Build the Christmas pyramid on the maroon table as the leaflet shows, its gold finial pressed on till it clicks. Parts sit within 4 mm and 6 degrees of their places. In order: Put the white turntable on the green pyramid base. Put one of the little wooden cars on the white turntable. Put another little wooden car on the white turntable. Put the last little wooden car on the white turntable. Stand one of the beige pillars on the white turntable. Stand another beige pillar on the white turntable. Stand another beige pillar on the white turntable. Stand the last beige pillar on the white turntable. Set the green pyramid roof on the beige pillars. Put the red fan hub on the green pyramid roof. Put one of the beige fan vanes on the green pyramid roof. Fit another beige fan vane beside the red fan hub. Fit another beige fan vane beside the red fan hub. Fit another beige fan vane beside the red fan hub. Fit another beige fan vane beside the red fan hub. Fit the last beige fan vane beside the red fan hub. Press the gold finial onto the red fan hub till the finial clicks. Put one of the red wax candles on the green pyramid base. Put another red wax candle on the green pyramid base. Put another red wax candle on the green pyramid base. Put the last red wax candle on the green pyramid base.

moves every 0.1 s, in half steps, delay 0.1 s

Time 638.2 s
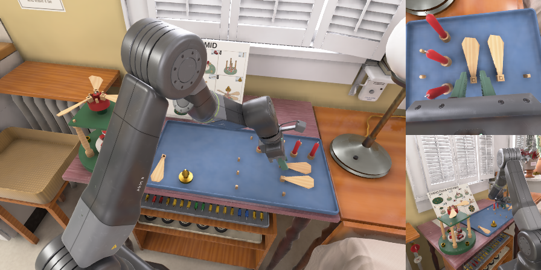C545 R568658372549587492483500401026e484547336

R499498499500500500484
hold
hold
hold
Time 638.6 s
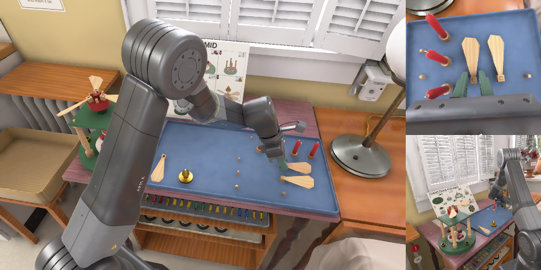C545 R568658372549587492483500401013e484547336

hold
hold
R499498499500500500496
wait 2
R499494499
R499488499
R499482499
R497482500
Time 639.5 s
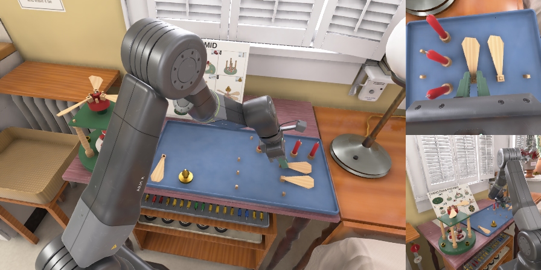C545 R568657372549587492483500401012e484546336

R497480500
R499480499
R499486499
hold
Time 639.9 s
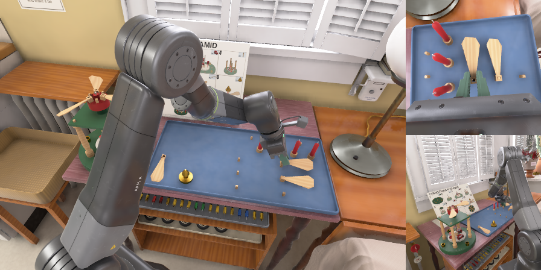C545 R568653372549587492483500401012e482545334

hold
R487478501500498497500
R473454503500494497500
R442438508499490499500
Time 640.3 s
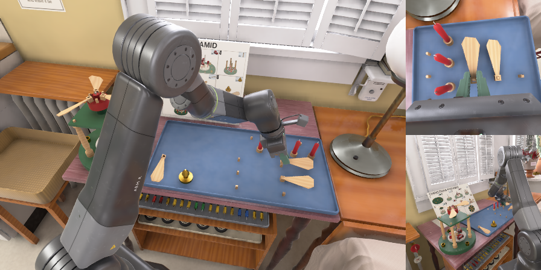C545 R568652372549587492483500401012e481544333

R415434515499484501500
R396436521499480501500
R389440522497478500500
R386444525497478500500
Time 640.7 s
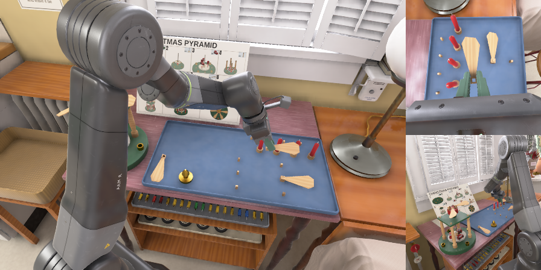C545 R551637376550586497495500400012e467535325

R385444526499476501500
R385446526499476501500
R386446525499476501500
R385446526499476501500
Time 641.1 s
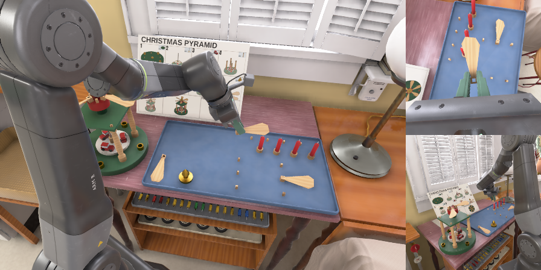C545 R526625381551586504512498401012e452528314

R385446526499474501500
R383448525500474500500
R385448524500474500500
R385448526499474501500
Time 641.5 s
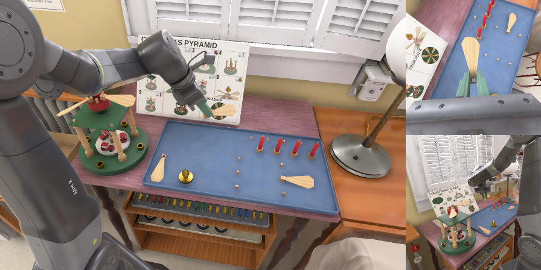C545 R505615386549586512528497404012e442525302

R385448526500474503500
R383448525501474501500
R382448524500474500500
R381452522500474500500
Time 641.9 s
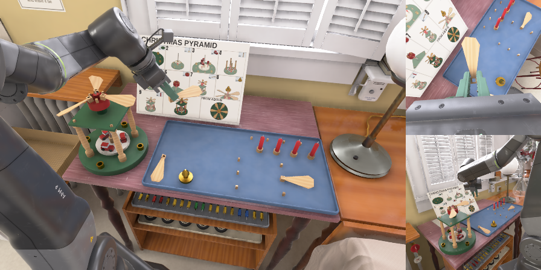C545 R477603392546586522548497412012e439524293

R379458521500472503500
R376468518500472503500
R374482515499474501500
R382498512499476501500
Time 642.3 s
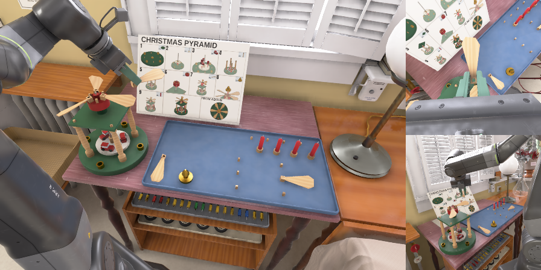C545 R454594396541586530562497422012e438524290

R399512510499480501500
R436526505500486503500
R473534503
R493524501
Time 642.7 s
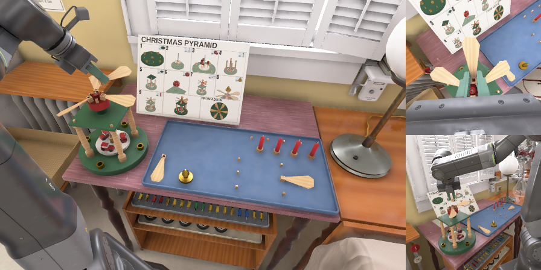C545 R430596398535586536575497434012e436524293

R499508501500500500500
hold
hold
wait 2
R504500499
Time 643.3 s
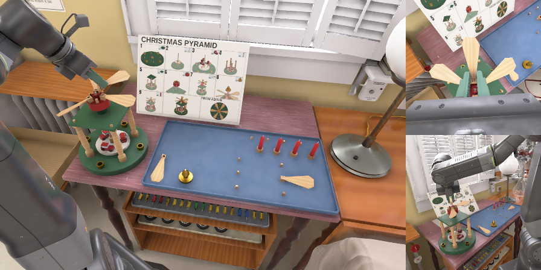C545 R429599398535587536575497434012e436524294

hold
hold
hold
R501502499501500501500
R501506499503500503500
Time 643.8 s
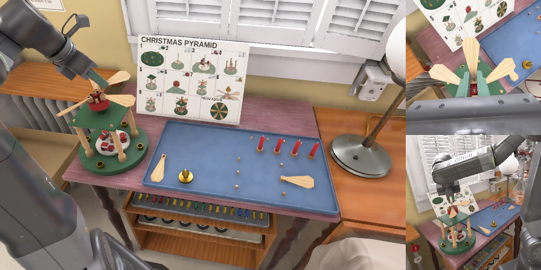C545 R429599398535587536575497434012e436524293

R500508500503500506500
R500510500
R501510499501500501500
R501510499
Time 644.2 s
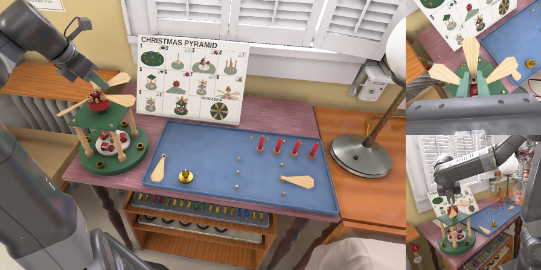C545 R429601398532587537575500434012e436524293

R501510499
R500512500
R500510500
hold
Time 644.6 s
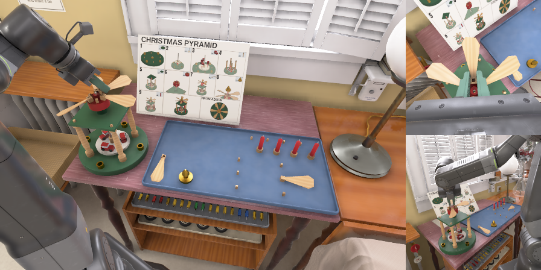C545 R429603398532587537575500434012e436524293

hold
R501500499
hold
R501500499500500500510
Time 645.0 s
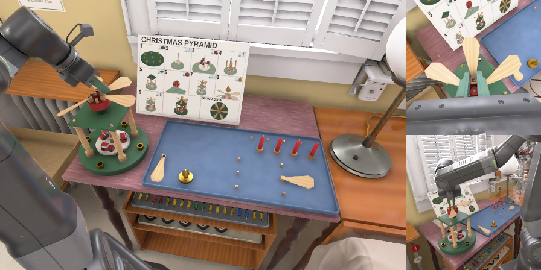C545 R429604398532587537575500434012e436524294

R501500499500500500505
hold
hold
hold
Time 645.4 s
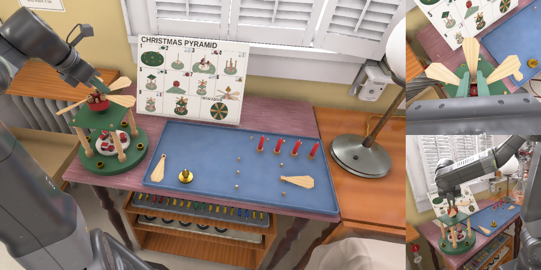C545 R429604398532587537575500434012e436524294

hold
R500496497
R495482491
R496468484500502500500
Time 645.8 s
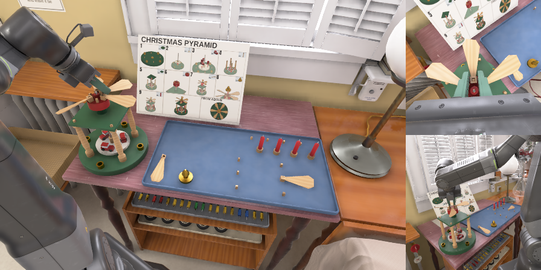C545 R429604398532587537575500434017e436524293

R525464479501508501500
R560470476501514501500
R596482473500520500500
R615494471501526499500
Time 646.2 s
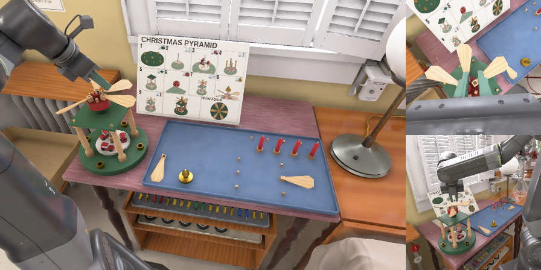C545 R434597394534587536571501430017e439524288

R625510470501528499500
R627524471499528499508
R622536472499528499500
R618546471499528499500
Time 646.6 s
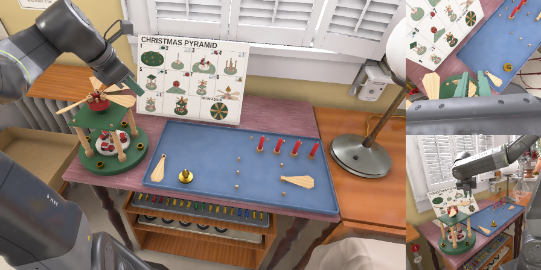C545 R456598389540587530558502419017e440524283

R617552469499526499500
R617554469499526499500
R617554469499526499500
R616556468499526499500
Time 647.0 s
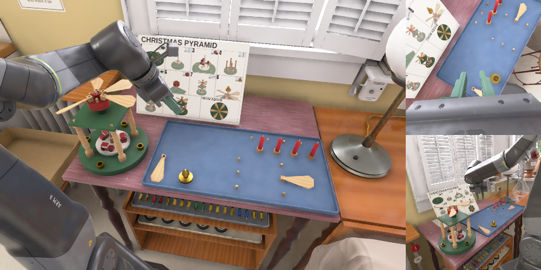C545 R485609382545587520539501408025e439524288

R614556466499526499500
R614556466500526497500
R613556468500526497500
R613556468499526499500
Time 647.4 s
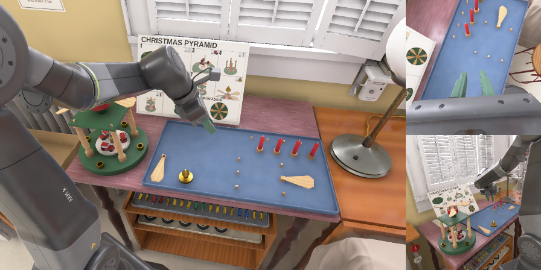C545 R510621375548587510521500402025e443525300

R614554466500526500500
R614556466501524499500
R611556466500524497500
R610558468500524497500
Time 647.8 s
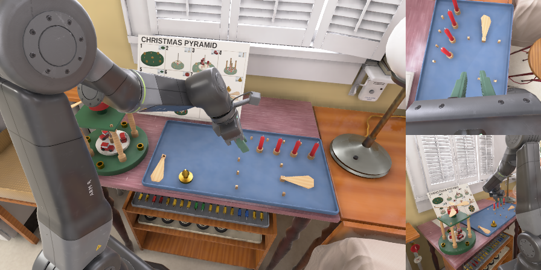C545 R531631369549587502504500400025e455528313

R607560468501522499500
R597560472501518499500
R571554479499512499500
R544544489
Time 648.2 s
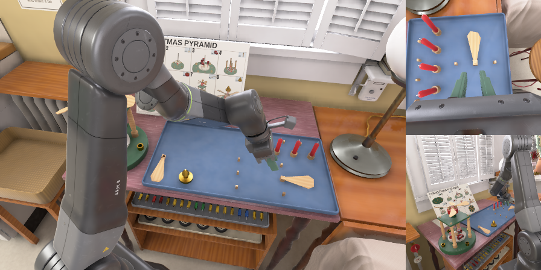C545 R554644362549587494487500401025e472536323

R520524495
R504508499501500499500
hold
hold
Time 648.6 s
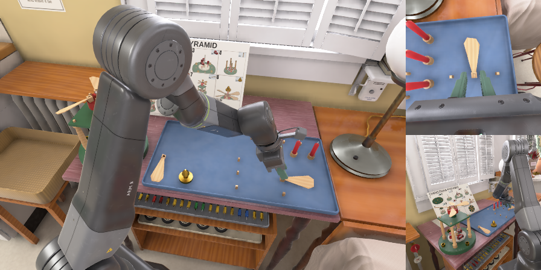C545 R563652359549587492484500401025e478539326

hold
hold
R497496500
hold
hold
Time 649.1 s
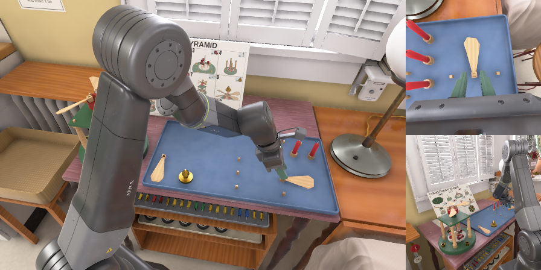C545 R563652360549587492483500401025e478539327

hold
R502506496
R506514495
R511524495
R516528496
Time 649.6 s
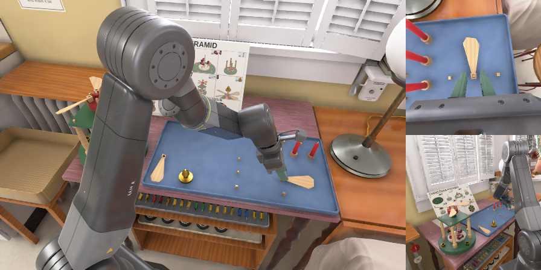C545 R564654359549587492484500401025e479540327

R510520496
hold
hold
R497498500500500500484
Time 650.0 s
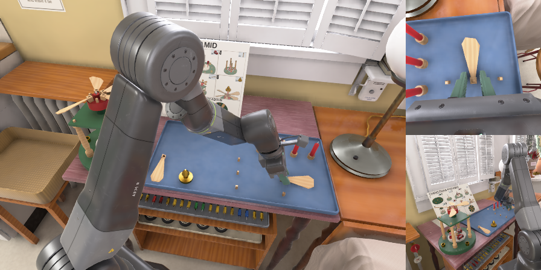C545 R566658359549587492484500401025e483542329

hold
R500498500
hold
hold
hold
